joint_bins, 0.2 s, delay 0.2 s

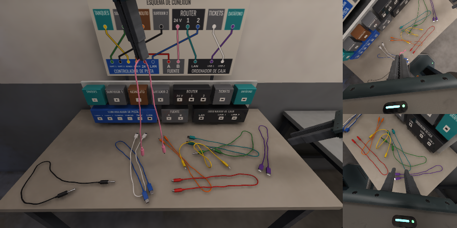R joints 105 92 -93 120 106 -67 -18, 498 -441 218, 41 41 -82, 70 -71 0, 30. L joints 129 28 -81 96 120 -99 39, 512 71 502, 21 -15 -97, -60 -80 0, 2. Torso joints 646. Base. Head 0 36. Camera 139 -2 588, 81 0 -59, 0 -100 0

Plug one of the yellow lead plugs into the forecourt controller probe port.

128 128 128 128 128 128 128 59 128 128 128 128 128 128 128 0 128 128 128 128 128 128
